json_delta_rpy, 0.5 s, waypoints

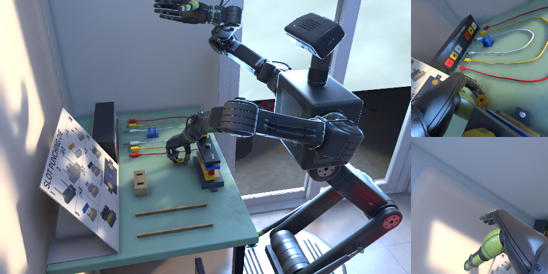R 468 -206 564, 85 51 17, 51 -86 2, 96, tips 15 -12 123, 21 106 124, 4 106 125, -13 107 122, -28 104 102. L 465 -129 17, -1 -1 -100, -77 63 0, 24, tips 15 -24 125, 24 -63 126, 7 -63 126, -10 -40 66, -22 -39 60. Camera 608 1001 815, -18 -83 -52, -98 21 0

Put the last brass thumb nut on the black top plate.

{"right": {"position": {"x": 0.0, "y": -0.3, "z": -0.2}}, "left": {"position": {"x": 0.1, "y": -0.4, "z": 30.2}, "rotation": {"roll": 0.0, "pitch": 0.0, "yaw": -0.1}, "grip": 0.07, "thumb": {"thumb_x": 1.0, "thumb_y": -14.0, "thumb_z": -3.0}, "index": {"index_x": -1.0, "index_y": 4.0, "index_z": -2.0}, "middle": {"middle_x": -1.0, "middle_y": 6.9, "middle_z": -2.1}, "ring": {"ring_x": 0.0, "ring_y": 0.1, "ring_z": -4.8}, "little": {"little_x": 1.3, "little_y": -1.0, "little_z": -4.8}}}
